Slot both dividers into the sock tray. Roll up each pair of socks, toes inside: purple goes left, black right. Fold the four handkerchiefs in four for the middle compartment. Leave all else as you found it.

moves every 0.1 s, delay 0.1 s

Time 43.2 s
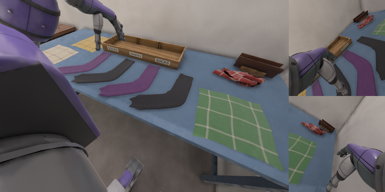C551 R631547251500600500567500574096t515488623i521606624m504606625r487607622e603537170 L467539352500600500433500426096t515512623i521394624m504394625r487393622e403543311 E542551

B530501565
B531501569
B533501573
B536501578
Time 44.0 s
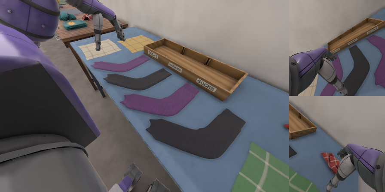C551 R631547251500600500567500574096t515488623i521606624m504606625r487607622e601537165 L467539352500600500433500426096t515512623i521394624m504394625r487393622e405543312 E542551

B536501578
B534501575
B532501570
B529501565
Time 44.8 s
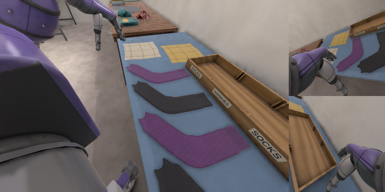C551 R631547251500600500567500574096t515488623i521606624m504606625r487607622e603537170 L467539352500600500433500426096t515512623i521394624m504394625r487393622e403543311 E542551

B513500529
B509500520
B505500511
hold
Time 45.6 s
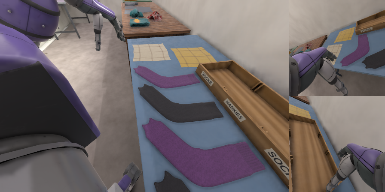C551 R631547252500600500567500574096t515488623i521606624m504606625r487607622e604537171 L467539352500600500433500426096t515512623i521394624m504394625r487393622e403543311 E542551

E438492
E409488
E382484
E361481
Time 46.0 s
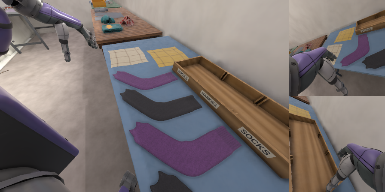C548 R616547295500600500537500593096t515488623i521606624m504606625r487607622e618538210 L427540332500600500463500407096t515512623i521394624m504394625r487393622e382544272 E522548

E346479
E338478
E337478
E346479
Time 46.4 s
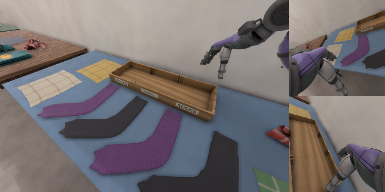C543 R560549349500600500479500598096t515488623i521606624m504606625r487607622e610540279 L383542273500600500521500402096t515512623i521394624m504394625r487393622e379546198 E487544

E361481
E383484
E412488
E443492
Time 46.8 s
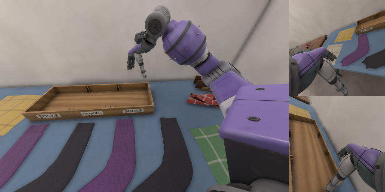C538 R477551360500600500425500566096t515488623i521606624m504606625r487607622e559542334 L380543194500600500575500434096t515512623i521394624m504394625r487393622e422548131 E451539

hold
hold
hold
hold
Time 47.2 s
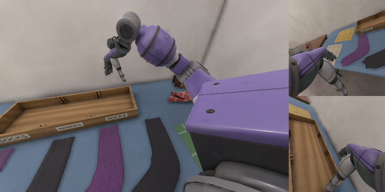C538 R464551357500600500418500558096t515488623i521606624m504606625r487607622e548542339 L384544182500600500582500442096t515512623i521394624m504394625r487393622e432548124 E445538

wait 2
R501500501
R508501504500502499500t500504501i500498501m500499500r500499500
R517503508500505499500t500510503i500495502m500497501r500497500
R527503512501507499500t500503501i500497501m500497500
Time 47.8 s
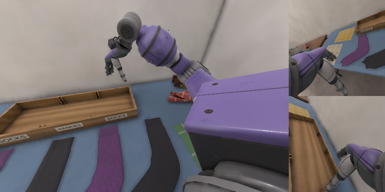C538 R467552359501600500420501561096t515492624i521604625m504605626r487605622e551541339 L384544182500600500582500442096t515512623i521394624m504394625r487393622e432548124 E445538

R535504514501508498500t500501500i500497501r500498500
R539504516501509498500t500501500i500501500m500501500r500497500
R539504516501510499500t500513502i500495501m500498500r500496500
R539504516501510499500t500501500i500498500m500496500
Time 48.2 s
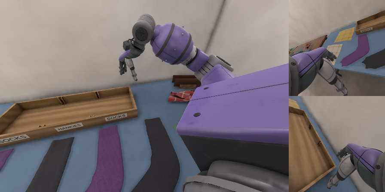C538 R483554366503600501429501571089t515497625i521599626m504604626r488601622e568532334 L384544182500600500582500442096t515512623i521394624m504394625r487393622e432548124 E445538

R539503516501509498500t500500499i500500499r500496500
R539504516500509498500i500505498m500496500
R538504516500509499500t500501499i500502498m500496500r500496500e524471478
R539504517501510499500t500502500i500500498m500495500r500497500
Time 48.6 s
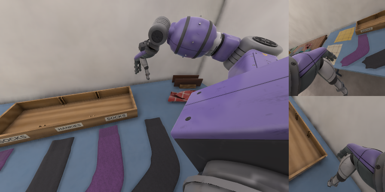C538 R501555373506600501440502580084t515498624i521596627m504598625r488597622e582517324 L384544182500600500582500442096t515512623i521394624m504394625r487393622e432548124 E445538

R539504517501510498500t500509501i500502499m500498500
R539504516501509498500t501525500i500493502m500493500r500498500
R539504516501509498500t500503500i500497500m500496500r500495500
R538504516501509498500i500497499m500496500
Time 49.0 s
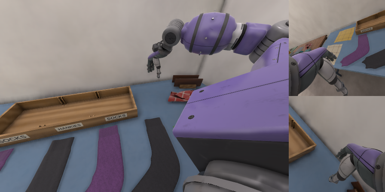C538 R518557380508600502452502588062t516514625i521591627m504591625r488593622e588509315 L384544182500600500582500442096t515512623i521394624m504394625r487393622e432548124 E445538

R538504516501510498500t499492499i500497498m500496500r500495500
R539504516501510498500t500508499i500503500m500498500r500499500
R539504517501509498500t501523497i500496501m500495499
R538505516501509498500t501500500i500497500m500497500r500497500
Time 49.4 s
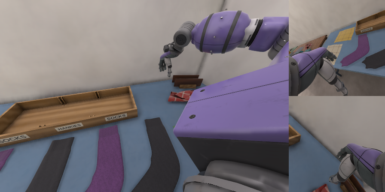C538 R533559386511599502464502593064t515511624i521592626m504589625r488589622e591506311 L384544182500600500582500442096t515512623i521394624m504394625r487393622e432548124 E445538

R539505516501510498500t500494500i500495499m500495500r500495500
R538504516501509499500t499493501i500502499m500499500
R539504517501509498500i500502499m500498500
R538504516501510498500t500501500i500496500m500497500r500496500
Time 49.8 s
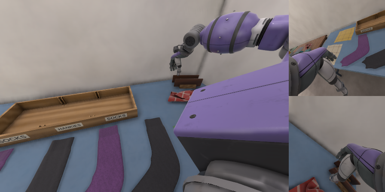C538 R552561394513599501479502598059t515512624i521589625m504584625r488585622e593504308 L384544182500600500582500442096t515512623i521394624m504394625r487393622e432548124 E445538

R538504516501510498500t500502500i500492500m500495500r500495500e502504500
R539504516501509498500t500502500i500495500
R539504516501509498500t500504500i500495500m500496500r500496500
R536504515501509498500t500503500i500495500
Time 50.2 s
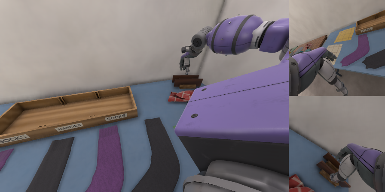C538 R567562400515599500492501600052t515514624i521582625m504580625r488580622e593506308 L384544182500600500582500442096t515512623i521394624m504394625r487393622e432548124 E445538

R533504515501508498500t500503500i500495500m500497500r500497500
R525503511501506499500t500503500i500498500m500499500
R517502507501504499500t501514498i500493499m500495499
R509500504t500504500i500497500m500499500
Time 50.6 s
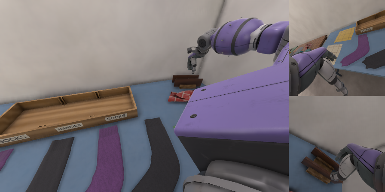C538 R581564406517599499503500600040t515521624i521576625m504576625r488577622e592508310 L384544182500600500582500442096t515512623i521394624m504394625r487393622e432548124 E445538

Rt500497500i501500500
hold
Ri500502500m500501500
hold
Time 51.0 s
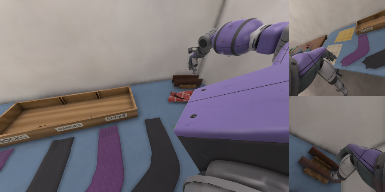C538 R582564406518598500503500600042t515519624i521576625m504575625r488577622e592508310 L384544182500600500582500442096t515512623i521394624m504394625r487393622e432548124 E445538

hold
R499500500
hold
R499500500
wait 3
R499506499t500502500i500499500r500498500
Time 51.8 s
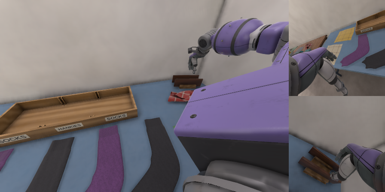C538 R581564406518598500503500600043t515518624i521576625m504576625r488577622e592508310 L384544182500600500582500442096t515512623i521394624m504394625r487393622e432548124 E445538

R498512497500499500500t500510499i500495500m500498500r500496500
R497518495500497500500t500503500i500496500m500496500
R497521495500497501500t501511498i500493499m500496499r500497500
R497524496499498501500t500499500i500499500m500499500
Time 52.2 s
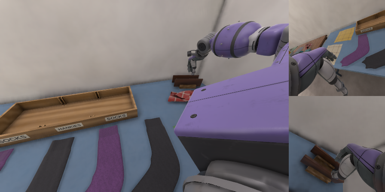C538 R581569405518598500501500600034t515524624i521573625m504574625r488574622e593508310 L384544182500600500582500442096t515512623i521394624m504394625r487393622e432548124 E445538

R498525498t500502500i500498500m500499500r500498500
R499525499500499500500t500509498i500494499m500497500
R500524499t500497501i500501501m500500501
R500519499t500502500i500498500m500499500r500499500
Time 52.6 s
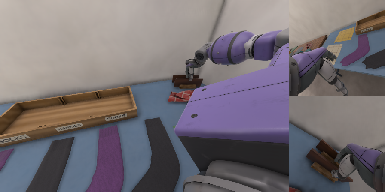C538 R580581404517599500499500600023t516531623i521567624m504571625r488571622e592510311 L384544182500600500582500442096t515512623i521394624m504394625r487393622e432548124 E445538

R500512500t499493502i500503501
R500506500i500501500m500499500
R500502500
hold
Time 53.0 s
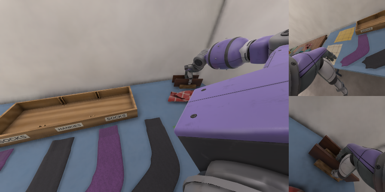C538 R580585404517599500499500600030t515524625i521569625m504571625r488570622e592511312 L384544182500600500582500442096t515512623i521394624m504394625r487393622e432548124 E445538

hold
Rt500506500i500495500m500495500r500495500
R500499500
Rt500506500i500495500m500495500r500495500
Rt500505500i500495500m500495500r500495500
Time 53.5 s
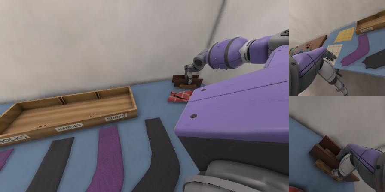C538 R580585404517599500499500600021t515529625i521565625m504566625r488566622e592511312 L384544182500600500582500442096t515512623i521394624m504394625r487393622e432548124 E445538

Rt500505500i500495500m500495500r500495500
Rt500505500i500495500m500495500r500495500
Rt500505500i500495500m500495500r500495500
Rt500506500i500494500m500495500r500495500
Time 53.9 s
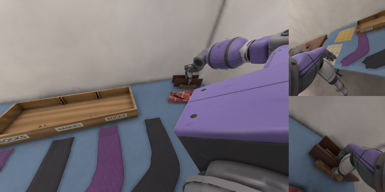C538 R580585404517599500499500600009t515535625i521559626m504559625r488559622e592511312 L384544182500600500582500442096t515512623i521394624m504394625r487393622e432548124 E445538

Rt500506500i500494500m500495500r500495500
Rt500501500i500499500m500495500r500495500
Rt501511496i500494498m500498499r500498499
Rt502523491i499489495m500496497r500497499
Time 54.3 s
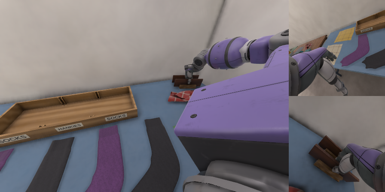C538 R580585404517599500499500600005t515536625i521556626m504555626r488555622e592511312 L384544182500600500582500442096t515512623i521394624m504394625r487393622e432548124 E445538

Rt504532485i499484493m500494496r500496498
Rm500493496
Ri499483492m500492496
hold
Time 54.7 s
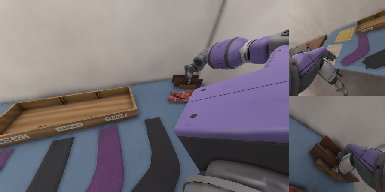C538 R580585404517599500499500600002t515538625i522555626m504556625r487555622e592511312 L384544182500600500582500442096t515512623i521394624m504394625r487393622e432548124 E445538

Rt502529486
R500496500
R500492500
R500487500
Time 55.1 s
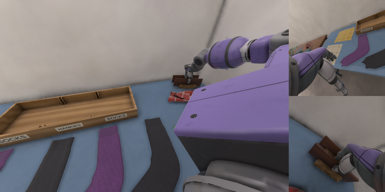C538 R580584404517599500499500600002t517538625i525555625m503555625r487555622e592511312 L384544182500600500582500442096t515512623i521394624m504394625r487393622e432548124 E445538

R500484500
R500483500
R500483500
R500486500i494482492m501493497r501495498
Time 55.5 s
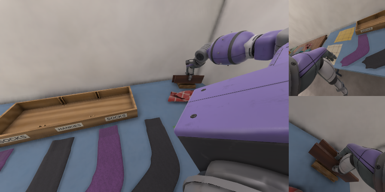C538 R580576404517599500499500600002t517538625i525555625m503555625r487555622e593509310 L384544182500600500582500442096t515512623i521394624m504394625r487393622e432548124 E445538

R500491500
R500495500
hold
R500500500
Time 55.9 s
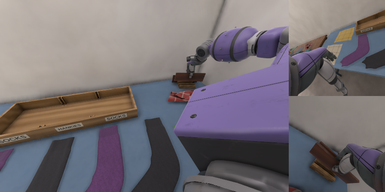C538 R580574404517599500499500600002t517538625i524555626m504555625r488554622e593508310 L384544182500600500582500442096t515512623i521394624m504394625r487393622e432548124 E445538

hold
R500499500
R499491498t500529487e502500497
R497481495e504497493
R490474491500499499500
R484471489500498499500
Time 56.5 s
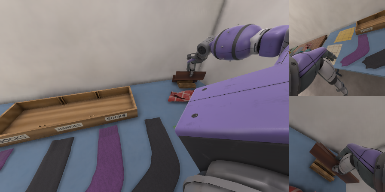C538 R578568402517599500499500600002t516538625i524555626m504555625r488554622e594506307 L384544182500600500582500442096t515512623i521394624m504394625r487393622e432548124 E445538

R477479487500494500500
R472488486500488500500
R468495486500485500500
R464499485500485500500i496480491
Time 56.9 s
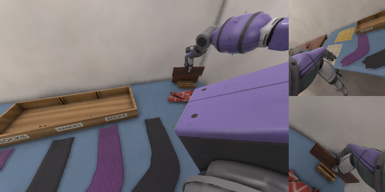C538 R568560397518598503486500599002t516538625i524555626m504555625r488554622e595503304 L384544182500600500582500442096t515512623i521394624m504394625r487393622e432548124 E445538

R461500484499485501500
R461500483499484501500
R461500483500484500500i500482492
R461500484500485500500
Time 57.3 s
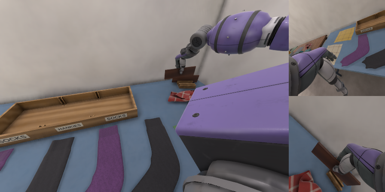C538 R551560390517598506463500593002t515538625i519556626m504555625r488553621e595503304 L384544182500600500582500442096t515512623i521394624m504394625r487393622e432548124 E445538

R461500484499485500500
R461500483499485501500t501529487i498481491
R462500483500485501500e497509509
R461500484500484500500
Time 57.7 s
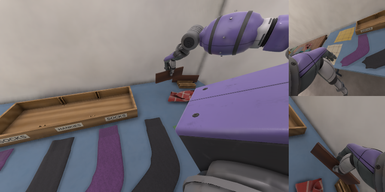C538 R534560383515598510443500582002t515538625i524555626m504555625r488554621e594506307 L384544182500600500582500442096t515512623i521394624m504394625r487393622e432548124 E445538

R461500484500484500500i495481491
R462500484500485500500
R461500484500485500500
R461500484499485501500
